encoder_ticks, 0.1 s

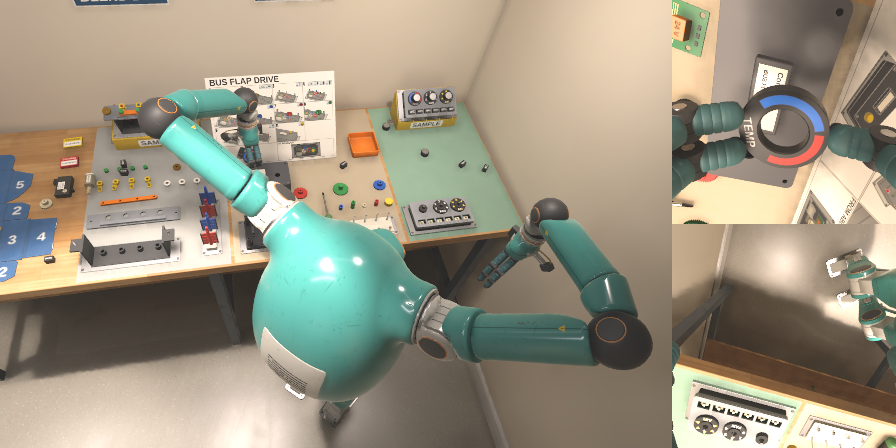R joints 2 133 20 126 -49 75 62, 290 -300 246, 0 0 -100, -93 36 0, 126, tips 0 -75 146, 12 74 147, -12 74 147. L joints 56 128 -72 120 -69 63 62, 241 524 116, -1 0 -100, 55 84 -1, 44, tips 0 32 130, 12 -29 131, -12 -29 131. Torso joints 485. Base. Camera -443 -192 1217, 49 26 -83, 58 -81 8
2072,3556,2273,3486,1493,2896,2753,126,0,-75,146,12,74,147,-12,74,147,2685,3501,1227,3413,1258,2763,2749,44,0,32,130,12,-29,131,-12,-29,131,485,0,0,2048

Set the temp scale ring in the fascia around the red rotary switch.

2075,3554,2272,3486,1493,2898,2755,126,0,-75,146,12,74,147,-12,74,147,2695,3436,1297,3464,1215,2802,2877,30,0,30,131,12,-27,130,-12,-27,130,485,0,0,2048
